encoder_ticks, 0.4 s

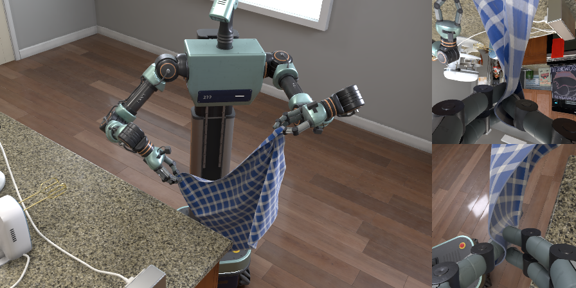R joints 12 44 114 86 -92 51, 466 -234 1030, 16 67 -73, 93 -34 -11, 0, tips 0 -7 147, 12 7 148, -12 8 148. L joints 74 5 61 76 -106 -136, 645 63 1340, 5 -92 -38, 100 6 -1, 0, tips 0 7 145, 12 -1 147, -12 -3 147. Torso joints 739. Camera 1742 -362 2061, -81 17 -56, 17 98 6
2184,2548,3346,3028,1007,2627,0,0,-7,147,12,7,148,-12,8,148,2889,2103,2746,2907,845,496,0,0,7,145,12,-1,147,-12,-3,147,739

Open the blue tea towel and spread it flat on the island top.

2153,2614,3412,2984,971,2714,0,0,10,139,12,-7,141,-12,-5,142,2793,2120,2749,2898,869,409,0,0,-5,140,12,9,142,-12,8,142,739
